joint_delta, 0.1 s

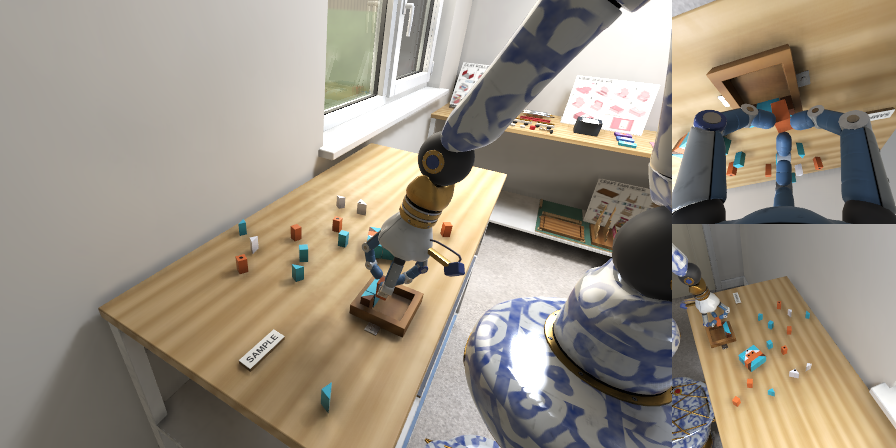R joints -13 11 -13 143 17 15 -60, 389 15 78, 22 4 -98, 69 70 18, 19, tips 0 -19 132, 14 8 132, -15 9 132. Torso joints 510. Base. Camera 247 479 489, 40 -75 -52, -87 -50 5

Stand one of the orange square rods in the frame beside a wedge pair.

R538503527497541505456497t500501499i499499499m502499498
